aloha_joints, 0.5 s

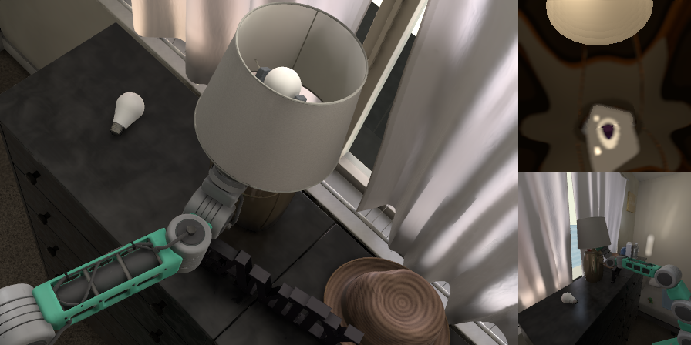R joints 60 24 3 72 -29 -63 161, 476 -530 396, 46 -35 82, 73 68 -12, 66. Torso joints 516. Camera -160 -346 1271, 48 -15 -87, -2 -99 16
[1.045, 0.413, 0.059, 1.250, -0.498, -1.096, 2.813, 0.60, 0.516]

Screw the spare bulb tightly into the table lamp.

[1.177, 0.620, 0.028, 0.978, -0.946, -0.995, 2.842, 0.49, 0.516]
